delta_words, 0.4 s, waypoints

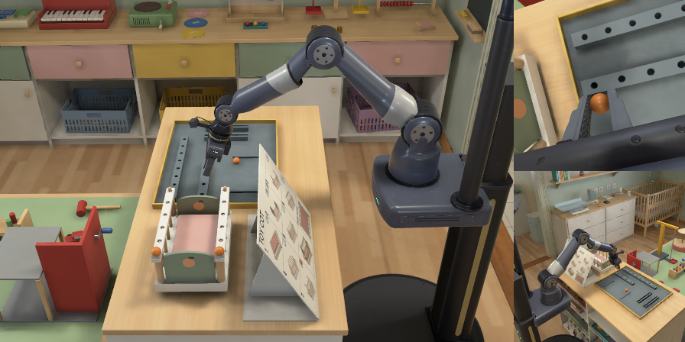R -179 1082 1534, -33 94 -1, -2 0 100, 25. Base. Camera 1196, -1 58 81, 100 2 0

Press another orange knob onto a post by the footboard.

R left 69 up 55 near 94 tipnear 1 ccw 4 close 25 B500500500
